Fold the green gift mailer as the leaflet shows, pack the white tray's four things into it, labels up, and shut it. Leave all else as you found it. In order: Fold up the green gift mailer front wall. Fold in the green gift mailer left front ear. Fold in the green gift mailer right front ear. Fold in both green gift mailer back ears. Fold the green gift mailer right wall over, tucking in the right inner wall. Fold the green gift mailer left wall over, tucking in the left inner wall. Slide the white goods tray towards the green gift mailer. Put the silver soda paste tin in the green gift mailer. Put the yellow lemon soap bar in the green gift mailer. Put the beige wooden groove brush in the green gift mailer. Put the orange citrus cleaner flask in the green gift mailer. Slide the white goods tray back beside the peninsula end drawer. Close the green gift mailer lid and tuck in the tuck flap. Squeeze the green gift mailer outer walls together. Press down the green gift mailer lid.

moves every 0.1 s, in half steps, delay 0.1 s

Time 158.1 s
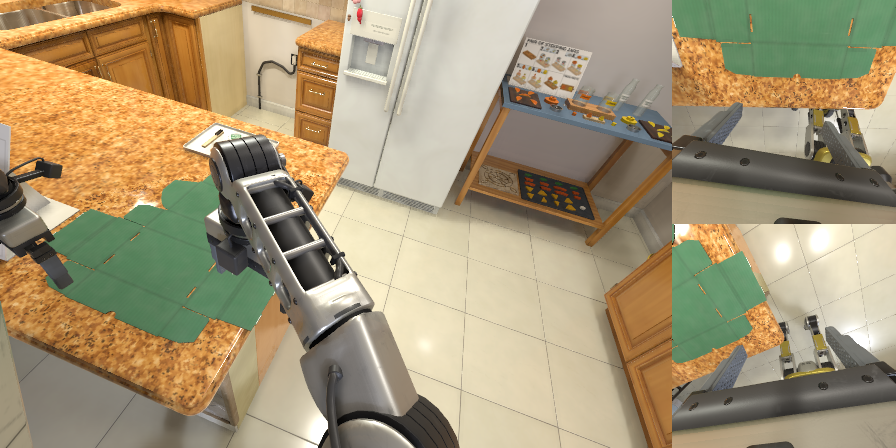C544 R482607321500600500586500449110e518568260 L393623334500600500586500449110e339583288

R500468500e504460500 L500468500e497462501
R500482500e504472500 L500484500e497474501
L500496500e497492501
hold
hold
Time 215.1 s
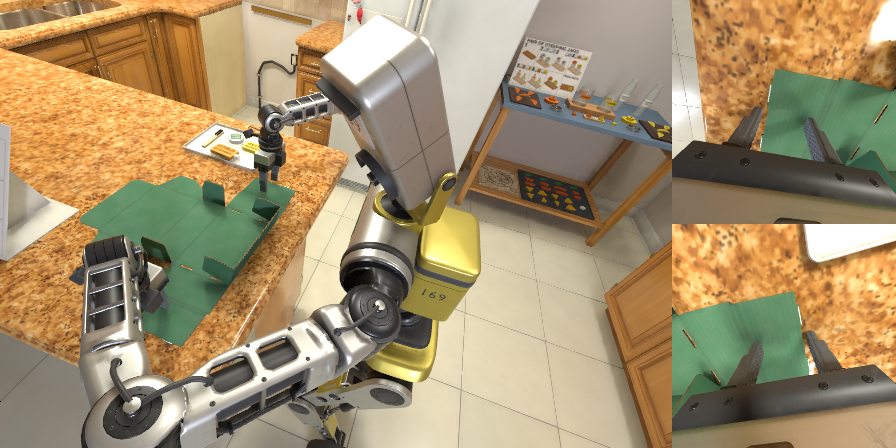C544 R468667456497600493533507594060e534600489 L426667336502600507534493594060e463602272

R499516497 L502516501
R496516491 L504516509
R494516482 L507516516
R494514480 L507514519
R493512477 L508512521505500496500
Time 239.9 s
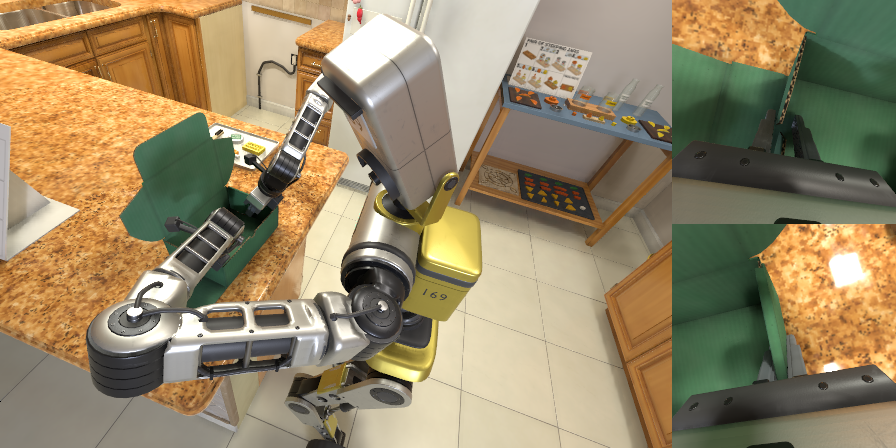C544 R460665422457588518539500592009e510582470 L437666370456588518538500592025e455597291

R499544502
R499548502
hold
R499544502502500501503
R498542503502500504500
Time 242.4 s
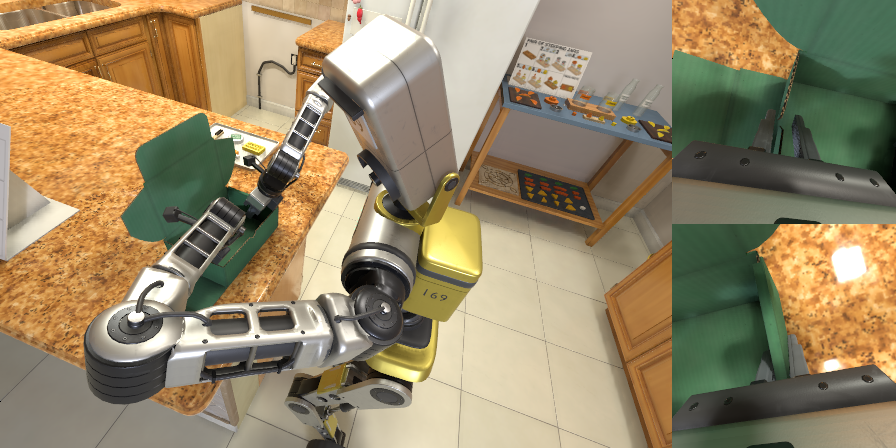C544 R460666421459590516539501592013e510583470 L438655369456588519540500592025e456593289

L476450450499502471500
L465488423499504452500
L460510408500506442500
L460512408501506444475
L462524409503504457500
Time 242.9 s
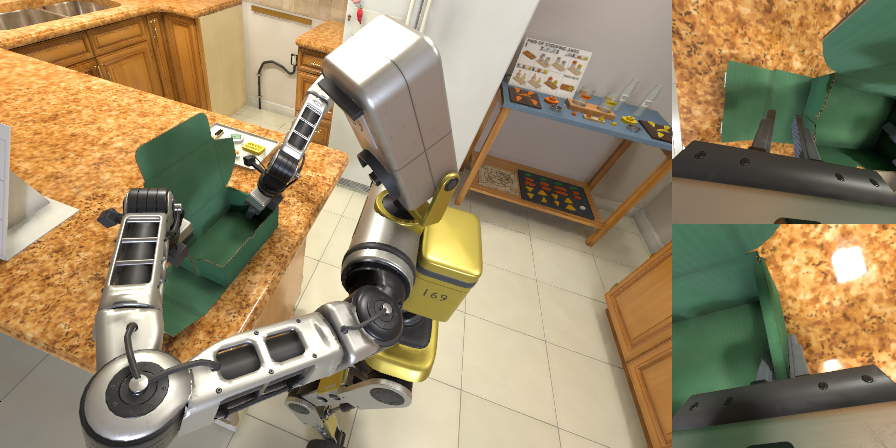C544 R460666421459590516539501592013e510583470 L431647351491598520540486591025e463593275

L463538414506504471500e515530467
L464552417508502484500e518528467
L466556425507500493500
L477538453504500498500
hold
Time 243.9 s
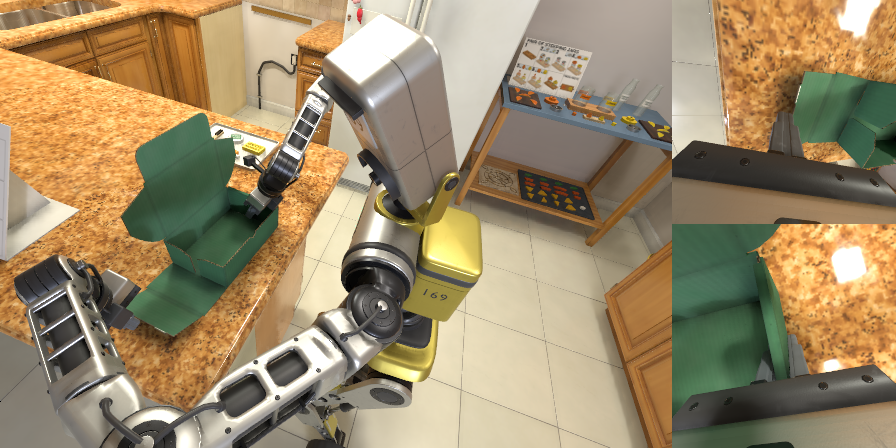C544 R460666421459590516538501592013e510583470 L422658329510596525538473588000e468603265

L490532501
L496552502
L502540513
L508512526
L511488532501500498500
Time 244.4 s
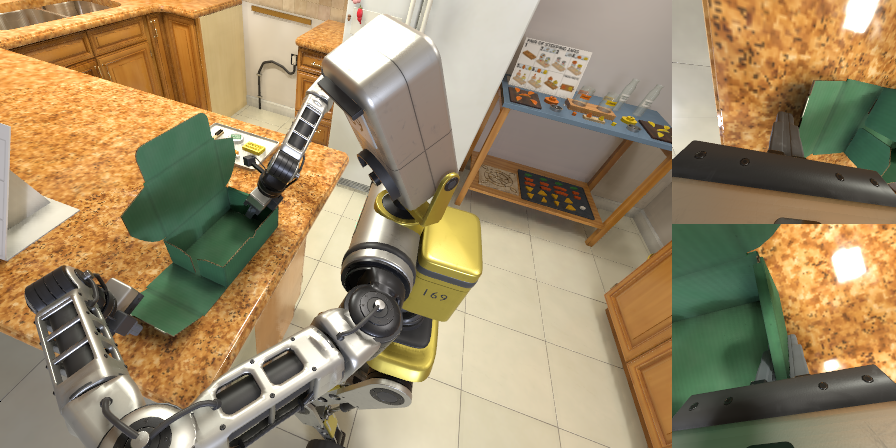C544 R460666421459590516538501592013e510583470 L421665330510596525538473588000e466605266

L511476535504500498510
L512472538508500495500
L512476538508500495520
L510478534510500495500
L511482535516502493518e498496503
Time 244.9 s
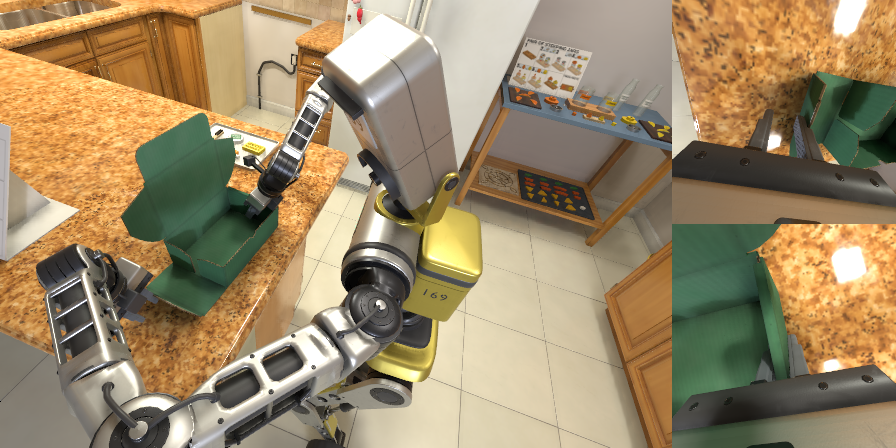C544 R460666421459590516538501592013e510583470 L425658339512595530537467587030e465604268

L514488539520500491500
L516492543522500490514
L517494548523500489500
L518494551526500488503
L521490557526502488500
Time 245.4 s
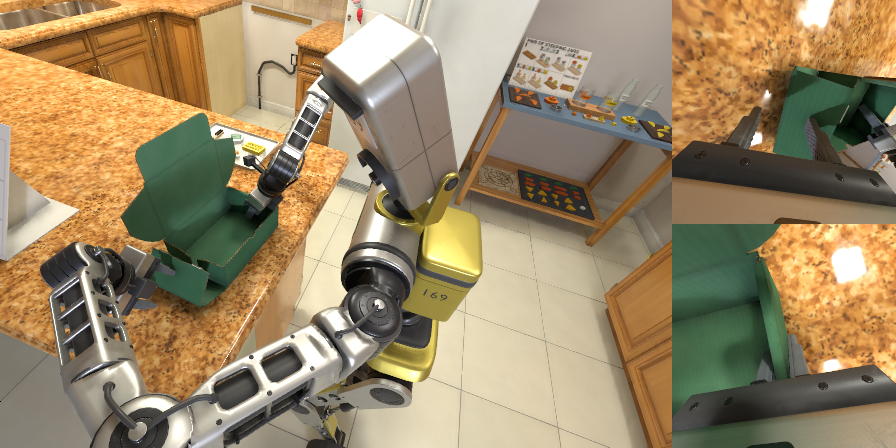C544 R460666421459590516538501592013e510583470 L429655349520586548533448579064e465605268

L524488561525502490492
L524488564
L524492561504500498490e486488522
L522498560
L519508556493500503500
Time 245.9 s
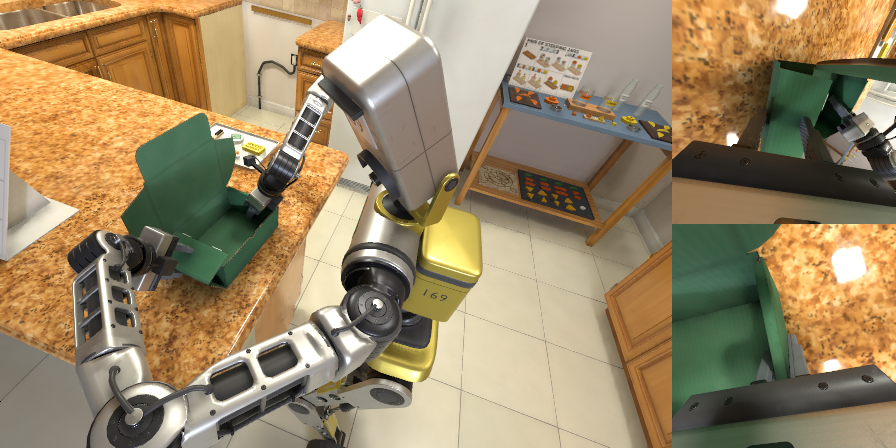C544 R460666421459590516538501592013e510583470 L436651365525577559530436571046e462607272

L510512541480498521500
L501516522467496543496
L495526509462492559500
L495536501459488567490
L493540496461482568500
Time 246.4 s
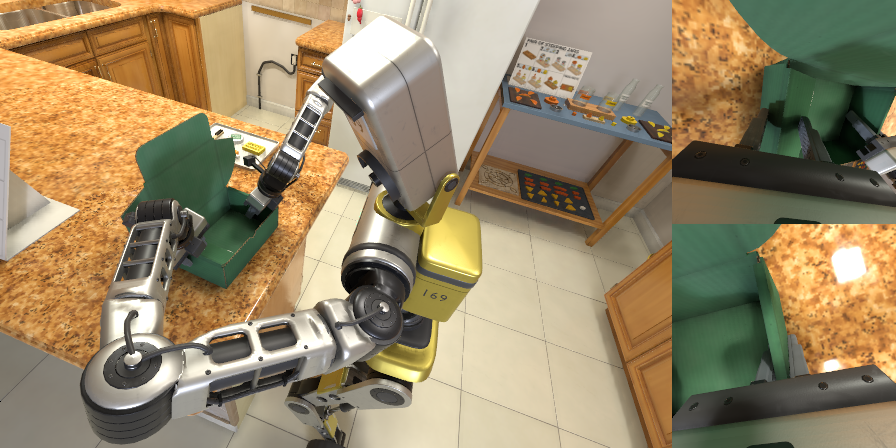C544 R460666421459590516539501592013e510583470 L438655372493592538543468585035e459597281

L496542495468480560490
L492540490483488536487
L492542490494496510490
L494536491498500499490
L495526492499500497491
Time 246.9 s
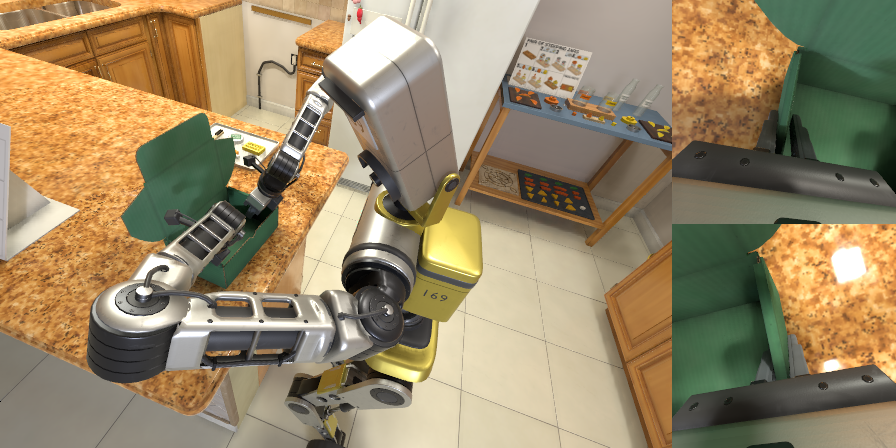C544 R460666421459590516539501592013e510583470 L437662370455588518539500592015e457589292

L496526495
L497536498
L497540498
L498546499
L497548501499502495500
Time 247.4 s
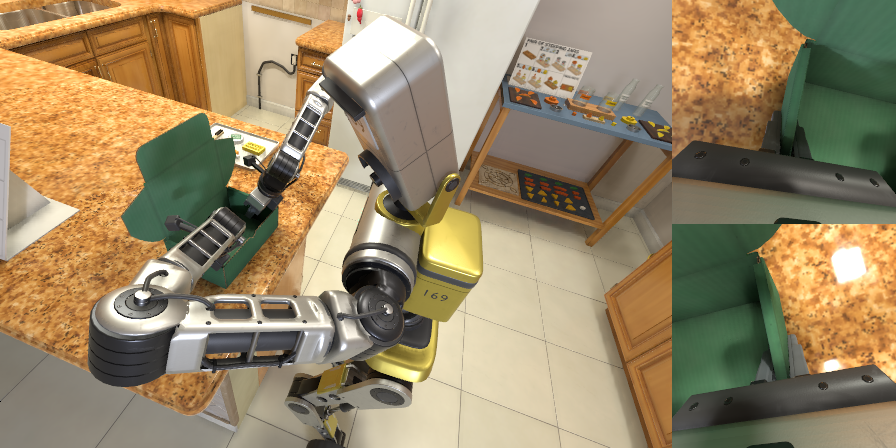C544 R460666421459590516539501592013e510583470 L437665369455587518538500592010e456591292

L496548500
hold
hold
L493546500
hold
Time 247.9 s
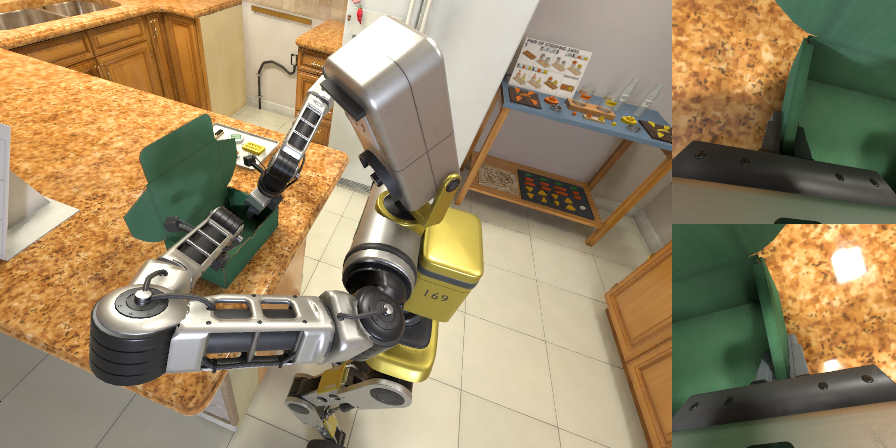C544 R460666421459590516539501592013e510583470 L437666369458589517538500592010e456591293

hold
hold
hold
R493516503 L492524502
R492502502505502503521 L492506502502502504524
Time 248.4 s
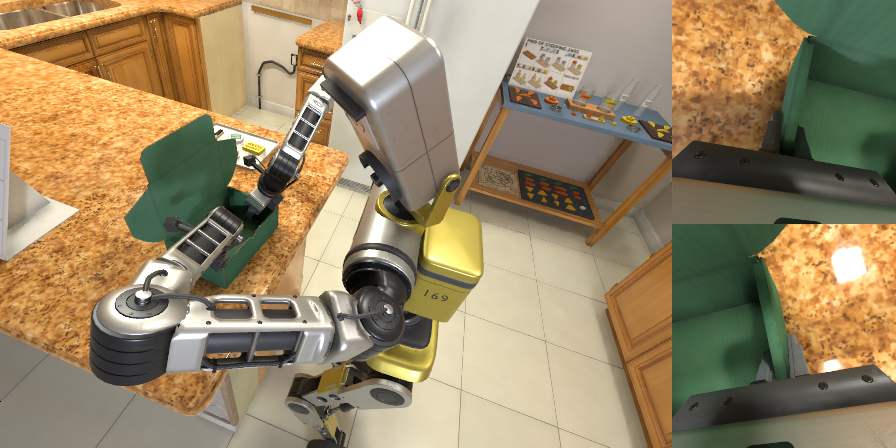C544 R460666421459590516539501592013e510583470 L437666369458589517538500592010e456591293

R489500503506502506500 L492502502
hold
hold
hold
hold
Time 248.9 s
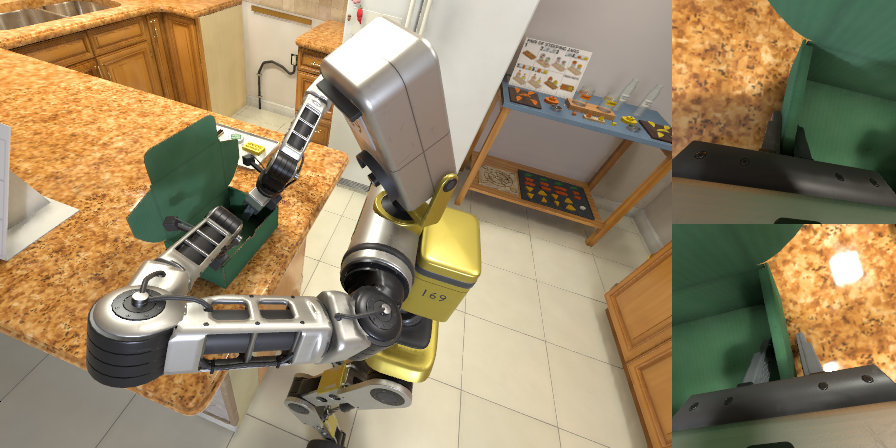C544 R459665421458589518539500592034e510583469 L437665369458589518539500592014e456591292

L496508500
hold
R499500502 L496502500
R499470502e513478498 L496472500e508480495
R497432501e528460501 L496434500e516462489
R500406500e537454504 L498408499e522454483
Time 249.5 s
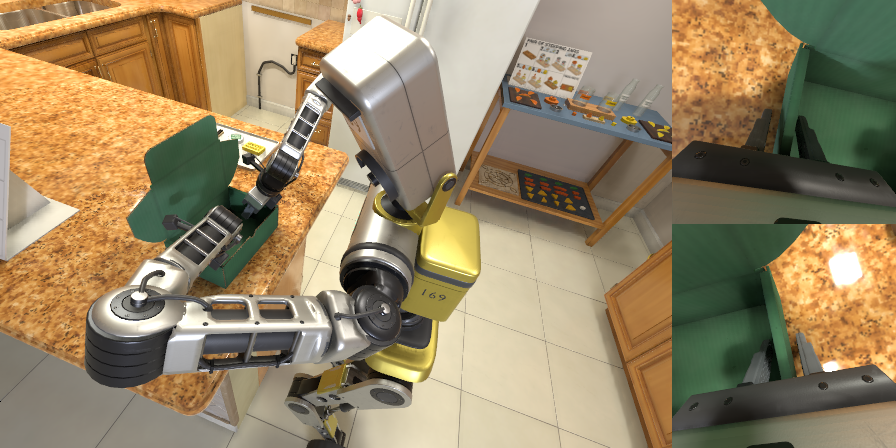C544 R459663422458589519539500592034e510581469 L436663369457589518539500592034e457589291

R506406506499500497500e543462510 L498404492502496497526
R525440536493504484500e557488533 L487428459515478476500
R547478566485508470500e571518557 L479454426528458454500
R558498582481510465500e576536563 L474466409535450442500
R559498588481510462500e574538555 L474464409536448440500
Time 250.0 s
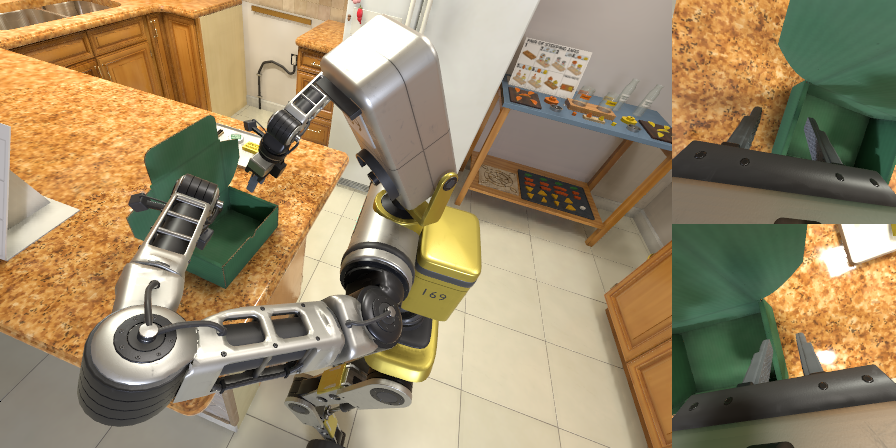C544 R464644429468593515542500591034e525576476 L434642361469592522523485596060e464584278

R560500590482512461500 L471462417536448437500
R551502590481516462486 L468456429536448437500
R520512590483542473500 L462446463528446435500
R489522592486574484500 L458438496520444433500
R465532589489590491500 L454430526515446429500
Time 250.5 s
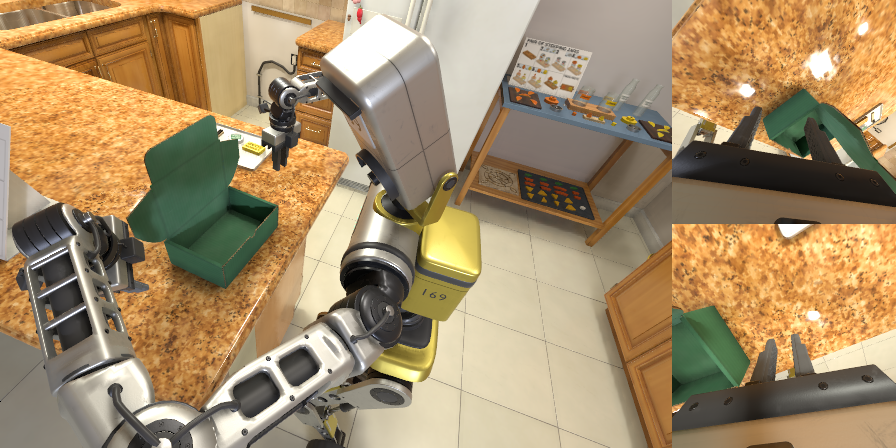C544 R477644452498600499558502581020e541586487 L426630341506588547459460582060e471593264

R454534587490594494500 L450426535515446429500
R449534584493594496500 L448424539517446430500
R449534584493594496500 L450428535516450435500
R449532584492594498500e472526499 L468454525509468459500
R452530579492588498500e471528498 L489484510
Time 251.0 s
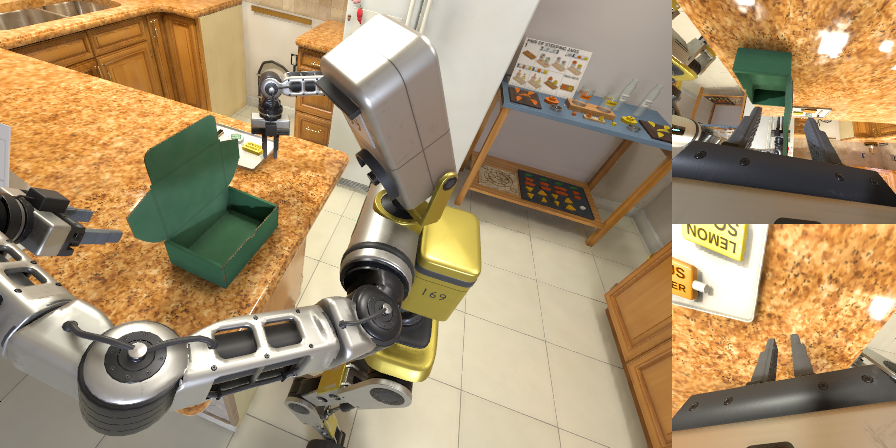C544 R465652475500599489600501509020e537591488 L413610349530567568410495544060e460590282

R470520550496554500500 L499498502
R488508516500520500500
hold
hold
hold
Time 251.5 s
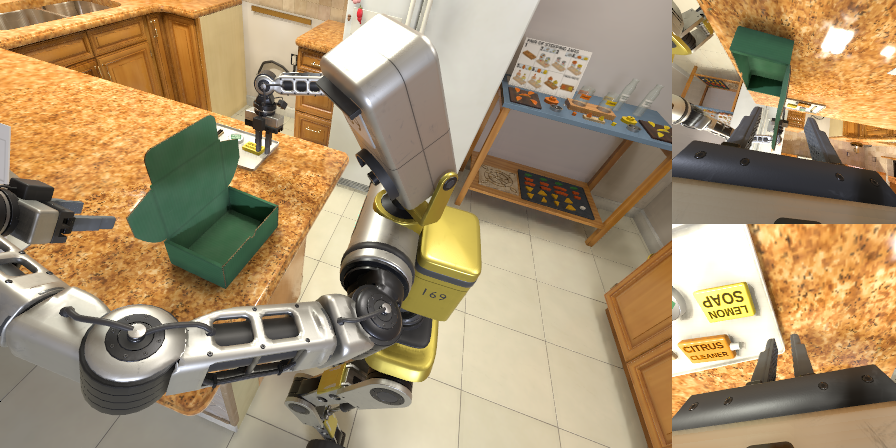C544 R459656486496599486594499467020e532595488 L411608351530564570408500540060e459589285

hold
L499502497
hold
hold
hold
R495534504
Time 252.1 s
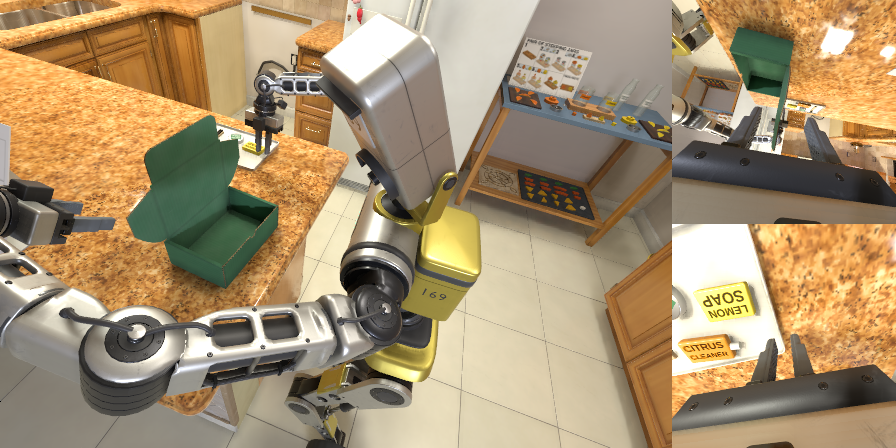C544 R459656486496599487594500467020e532595488 L411608350530564570408500540060e459589285

R491564506
R492560505502498501500
R497536501501498503480
hold
R500504500
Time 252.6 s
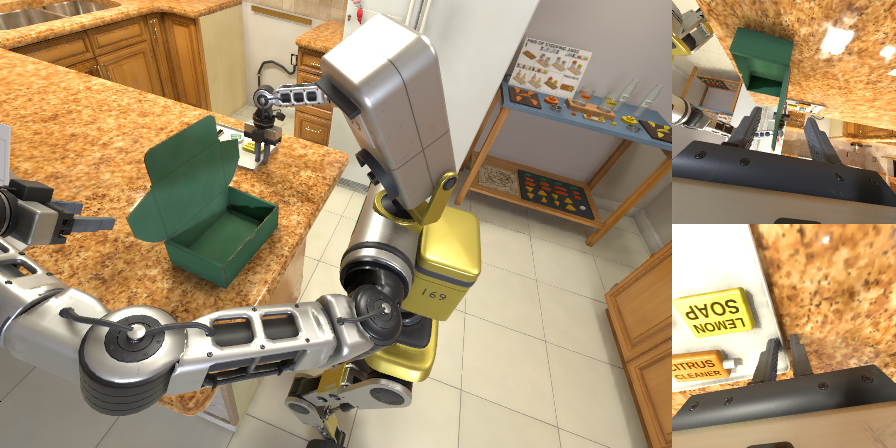C544 R457668487495599487595501468004e530599488 L411608350530564570408500540060e459589285

R500502500
R502502501
R509502496
R521502492
R537502485
R547502480
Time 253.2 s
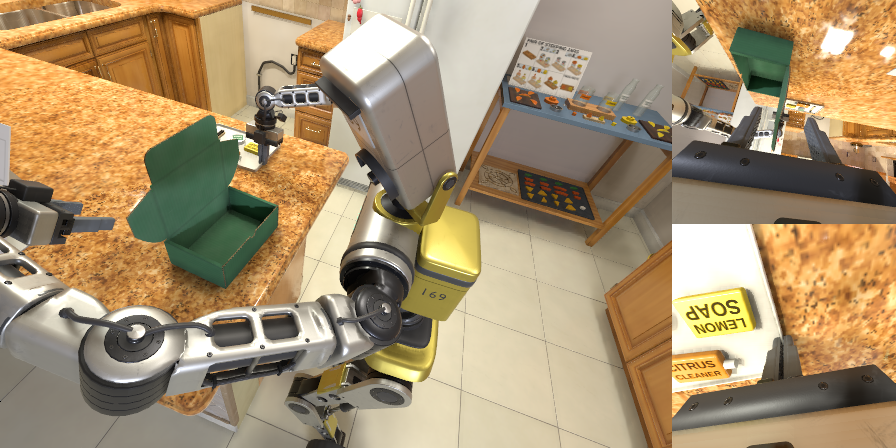C544 R459668486495599487595501468002e533599489 L411608350530564570408500540060e459589285

R550502479
R551502477
R553502478
R552502480
R552502480
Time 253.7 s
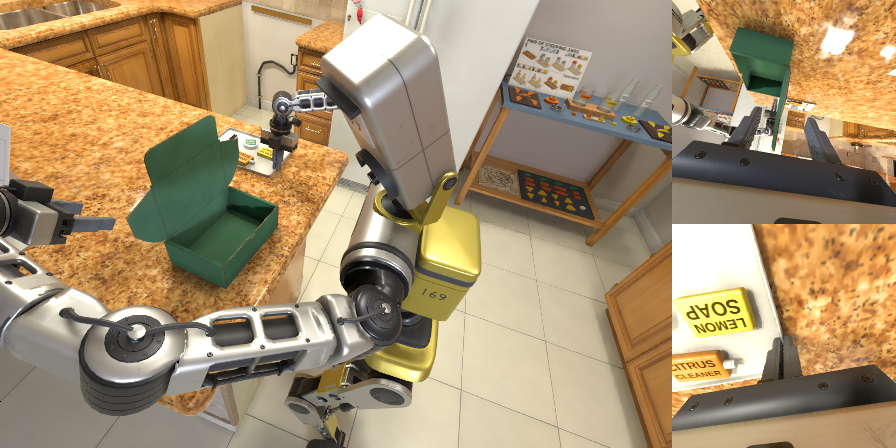C544 R472668480494599487595501468002e546601492 L411608350530564570408500540060e459589285

R551502477
R551502477
R549502478
R540502485
R528502489498500499518
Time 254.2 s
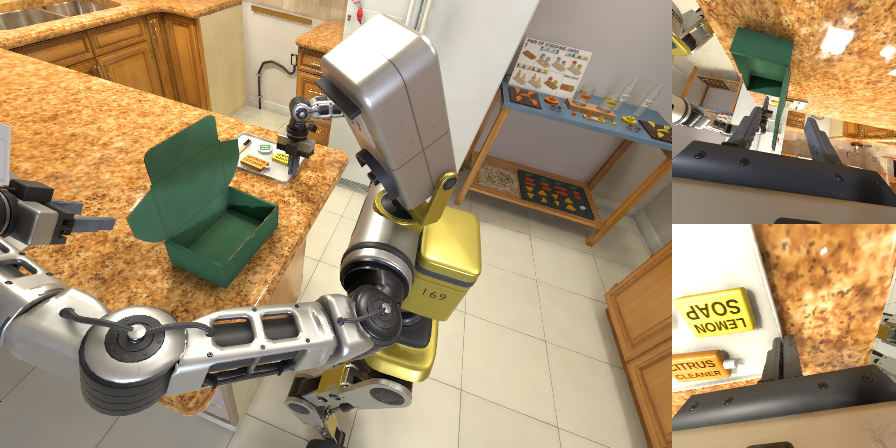C544 R486668475495599487595501468002e559605493 L411608350530564570408500540060e459589285

R516502493
hold
hold
R499492502
R499458502
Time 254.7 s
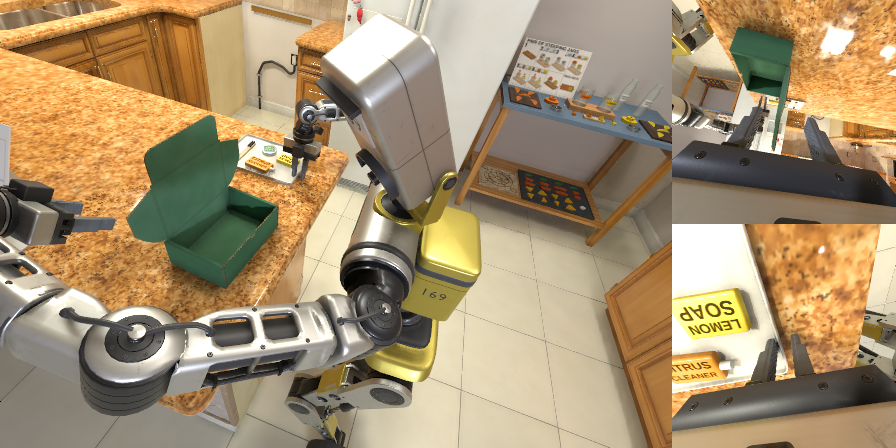C544 R490668473495599487595500468020e563607493 L411608350530564570408500540060e459589285

R495424504500496500540
R480428521504472500540
R460452539506446501538
R442480556508424502500 L499502502
R432500569510410503500
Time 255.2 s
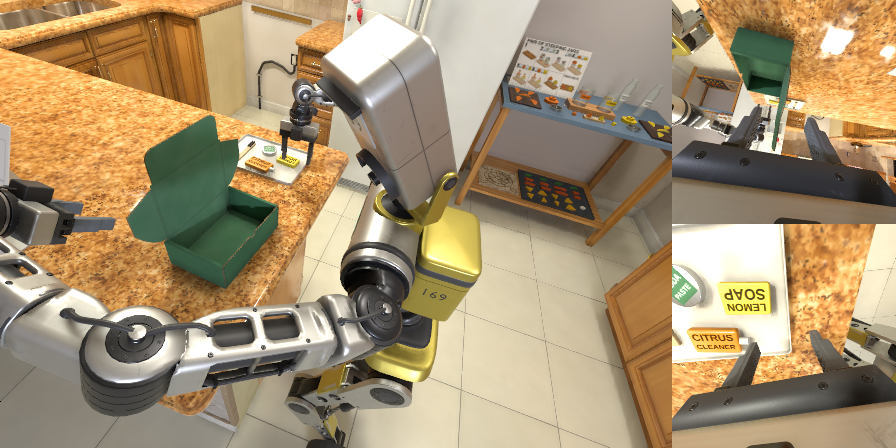C544 R485654477497599488599502487069e558603493 L411608350530564570408500540060e459589285

R429508574512404503500e425474489
R427508573511404505500e421476484
R427506573511404505500 Le502494501
R432508569511410505500
R457506544508442502500
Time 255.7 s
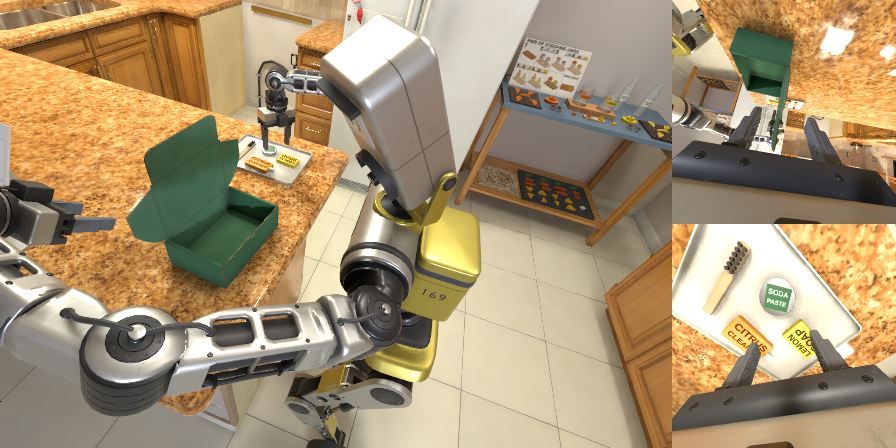C544 R467654496501600496574502567069e538597490 L411608350530565570408500539060e459589285

R482502517
R498500503502496501500
hold
hold
R500538512
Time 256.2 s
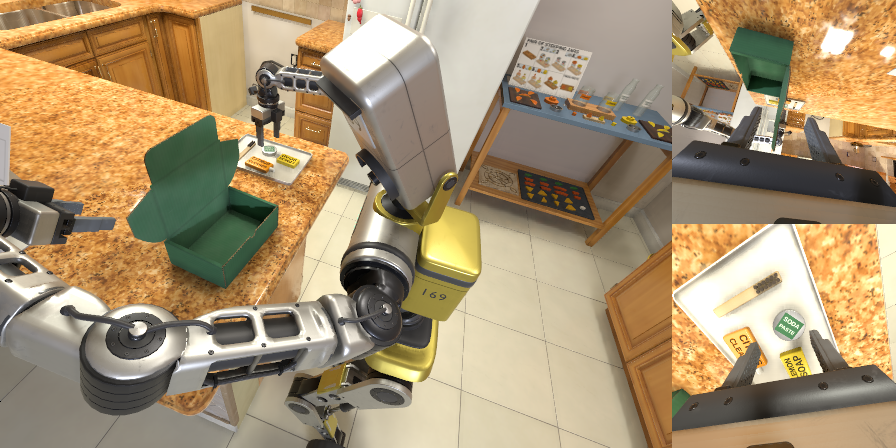C544 R461655502500600499554500584069e531597488 L411608351530565570408500540060e459589285

R501570522
R501570517
R501544505
R500520500
R500506500
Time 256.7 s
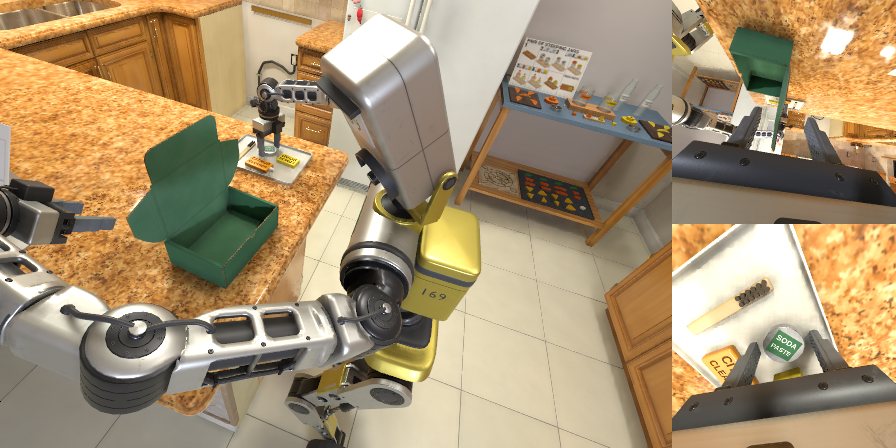C544 R461667505500600499554500584069e530602488 L411608351530565570408500540060e459589285

hold
hold
hold
R500502500500500500476
hold
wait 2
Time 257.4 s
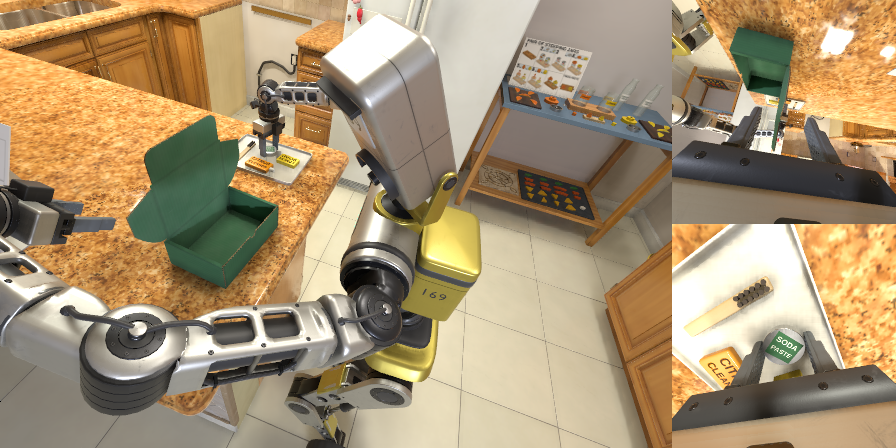C544 R461668505500600500554500584052e530603488 L411608351530564570408500540060e459589285

R500478500
R501434498
R507412476
R519428441500496500500
R530454415500494500500
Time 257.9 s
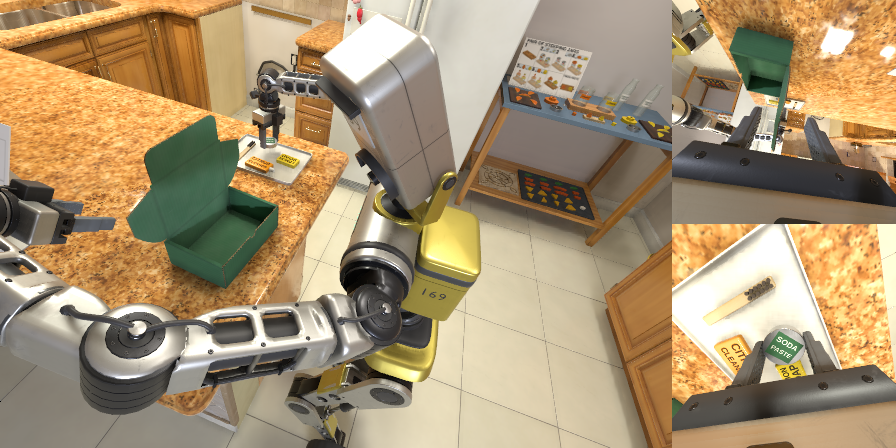C544 R462657503500600500554500584052e532599488 L411608351530564570408500540060e459589285

R535470404500494500500e538484507
R535478400498494499500e530486504
R535480397498494499500e524490503
R535480397498494499500e513492501
R535480397498494499500e505488499
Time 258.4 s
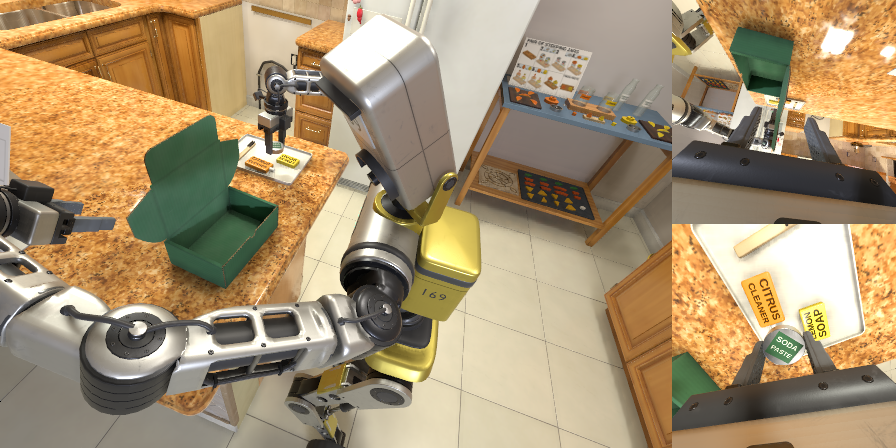C544 R470648478500600500550500587052e542595490 L411608351530564570408500540060e459589285

R533480396498494499500e498484496
R531484395498494499500e486480492
R516488393498494499500
R496494392498496499500
R480500391498496499500
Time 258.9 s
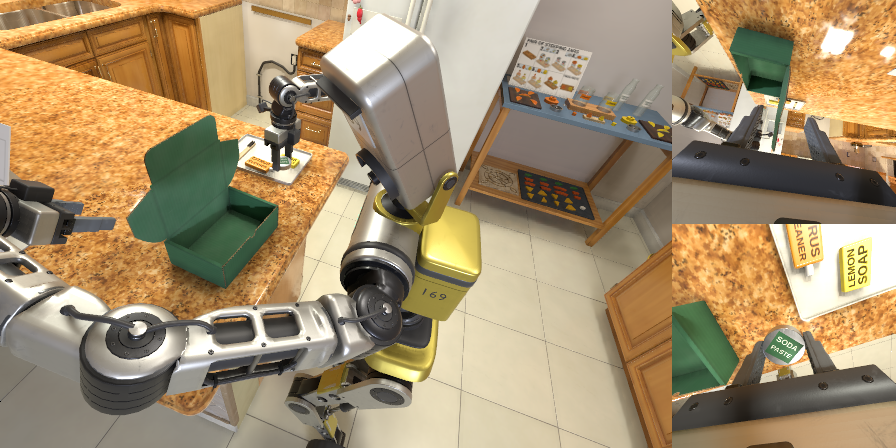C544 R478643450500600500545500589052e539591488 L411608351530565570408500540060e459589285

R472504392e419466456
R470504392500496500500e419468448
R469502394499496502500e420474442
R469504394497496501500e424480437
R470504395e426482429
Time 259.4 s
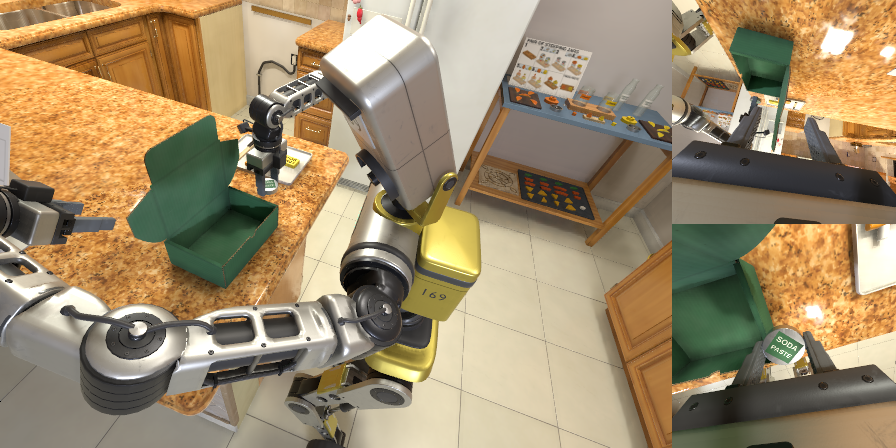C544 R471644422500600501542499591052e518583476 L411608351530565570408500540060e459589285

R470504395500498500500e429486424
R469502394499496502500e434492420
R476502417e452496436
R489502460
hold
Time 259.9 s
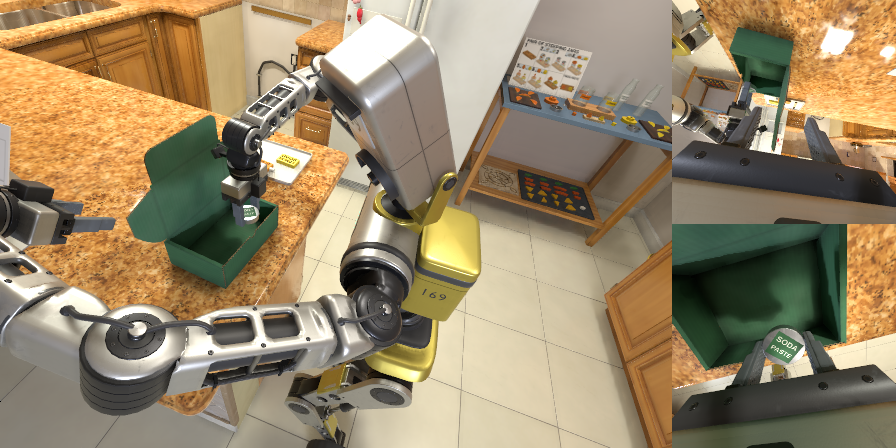C544 R463645395500600500539500592052e500579456 L411608350530565570408500540060e459589285

hold
hold
hold
R493538503
R490578505500502500500
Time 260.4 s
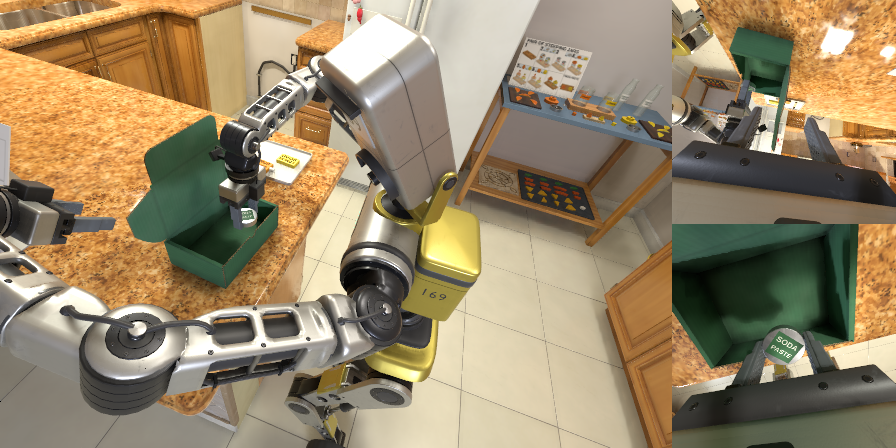C544 R463645394500600500539500592052e500579456 L411608351530564570408500540060e459589285

R491598504
R493590503500502500500
R497568501e485526493
R498540499
R500516500
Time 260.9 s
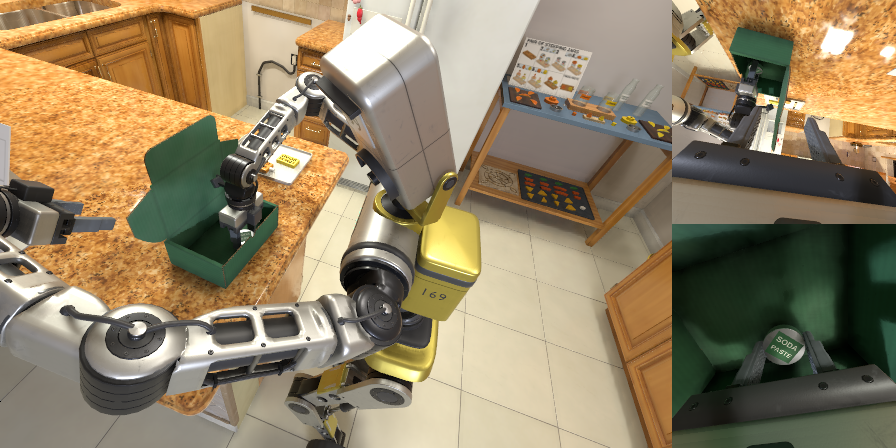C544 R461667395500600500541500591052e495589455 L411608351530565570408500540060e459589285

hold
hold
R500500500
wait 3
R500500500500500500510
hold
